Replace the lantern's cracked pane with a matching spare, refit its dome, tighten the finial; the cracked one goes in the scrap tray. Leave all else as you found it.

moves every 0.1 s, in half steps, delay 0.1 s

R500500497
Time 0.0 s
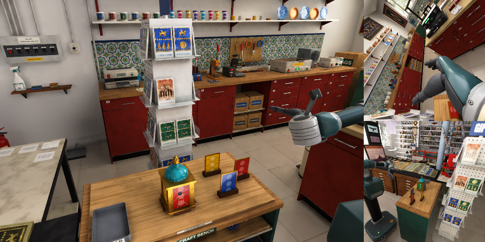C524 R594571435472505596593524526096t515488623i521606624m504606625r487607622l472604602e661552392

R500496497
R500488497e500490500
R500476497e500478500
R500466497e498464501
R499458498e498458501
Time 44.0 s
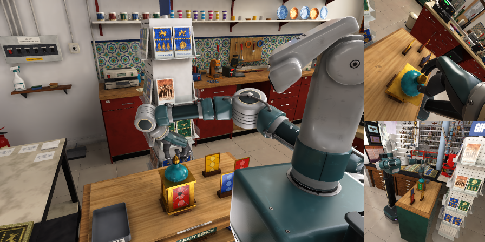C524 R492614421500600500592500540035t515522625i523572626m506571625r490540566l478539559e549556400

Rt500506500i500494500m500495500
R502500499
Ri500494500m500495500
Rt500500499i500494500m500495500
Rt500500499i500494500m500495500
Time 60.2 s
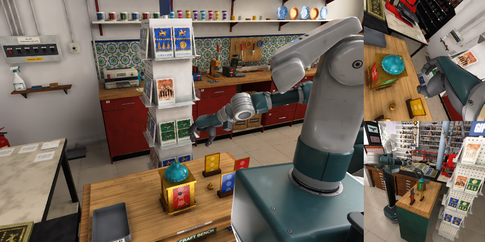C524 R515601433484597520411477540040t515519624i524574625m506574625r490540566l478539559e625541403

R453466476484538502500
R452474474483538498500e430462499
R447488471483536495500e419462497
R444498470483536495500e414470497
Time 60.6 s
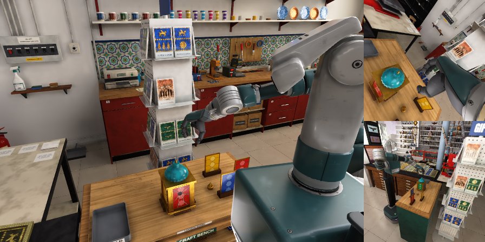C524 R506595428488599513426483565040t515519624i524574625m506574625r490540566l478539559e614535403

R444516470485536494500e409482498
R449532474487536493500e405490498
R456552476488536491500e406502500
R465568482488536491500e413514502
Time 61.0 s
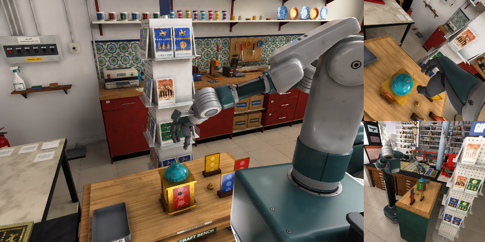C524 R496599423495600504444494583040t515519624i524574625m506574625r490540566l478539559e595530402

R479574489492528493500
R488570494498520497500
R498562497
R500548497
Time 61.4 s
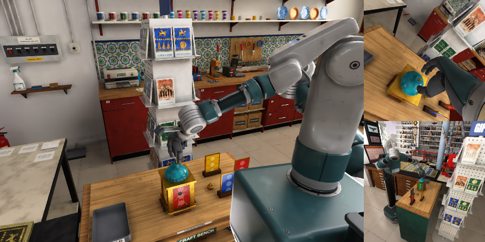C524 R492614421500600500460500592040t515519624i524574625m506574625r490540566l478539559e581533403

R502528499500500500500
hold
hold
hold
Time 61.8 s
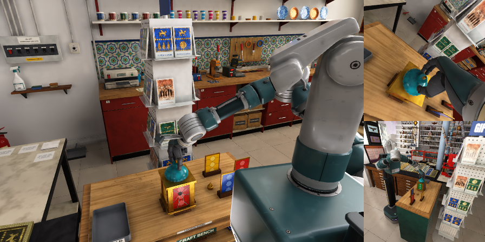C524 R492619421500600500460500592040t515519624i524574625m506574625r490540566l478539559e579537405

hold
Rt500503500i500498500m500497500
Rt500505500i500496500m500495500
R498498497t500505500i500496500
Rt500505500i500496500m500495500
Rt500505500i500496500m500495500
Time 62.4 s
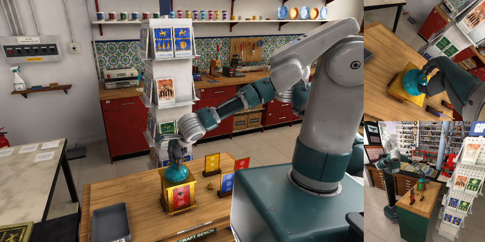C524 R492619421500600500460500592031t515524625i524570625m506570625r490540566l478539559e579537405

Rt500505500i500496500m500495500
Rt500505500i500496500m500495500
Rt500500499i500496501m501500500
Ri500496500
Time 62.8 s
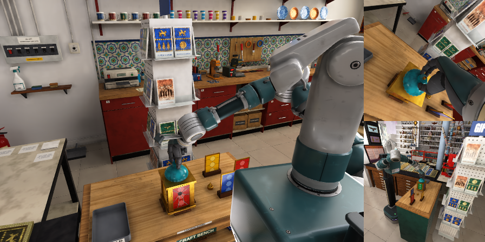C524 R492619421500600500460500592023t515527625i524566625m506566626r490540566l478539559e578537405

Rt500507498i500499499m500496498
Rt501513497i499497498m500493497r500500497l501500498
hold
R499496498i499496499m500494498r500500497l501501497
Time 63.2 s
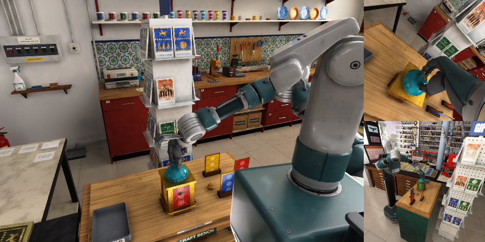C524 R492619420500600500460500592022t515528624i524565625m506565625r490540565l479539558e578537405

R499478498r500500497e502488493
R499456498r500500497l500500498e509476488
R500426497t501513497i499495499m499493498r500500497l500500498e516468485
R500408497t501514496i499494498m499492497r500500497l500500498e520466484
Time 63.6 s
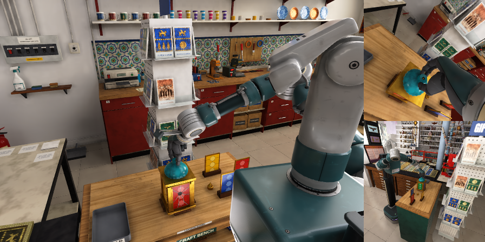C524 R492613421500600500460500592022t515529624i523566625m507565625r490540561l479540556e579534404

R502404499t501515496i499493498m499491497l500501498e521468481
R501412502i499492498r500501497l500501498e516474485
R499430521l500501498e512486493
R496452546t501515496l500501498e505502503
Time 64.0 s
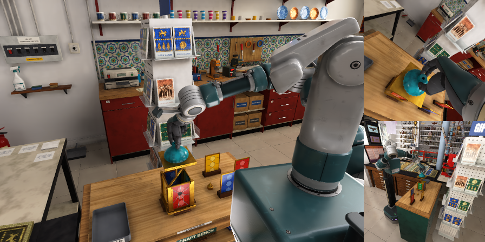C524 R492595421500600500460500592021t515529624i523565625m506565626r490541558l478541553e583528400

R495480578e498522514
R497504599r499501499e493538523
R495528608e485548530
R495546601e481554530
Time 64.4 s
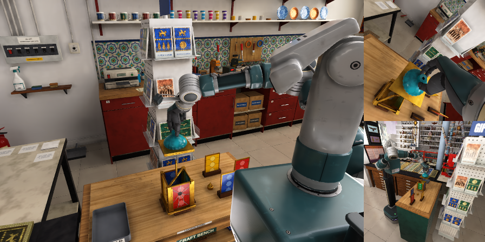C524 R491593438500600500460500592021t515529624i523565625m505565626r490541557l478542551e584531402

R493564589r500502499e478560530
R496578579e477566529
R496590569e474568525
R496598556e474570523
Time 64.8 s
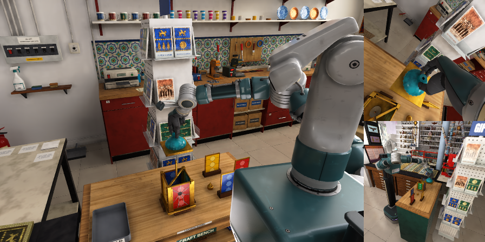C524 R490607457500600500460500592021t515529624i523565625m505565626r490543556l478542551e580543408

R496604544e475570520
R497608532e480582520
R497610522e488596520
R498608514500500500500e491598515
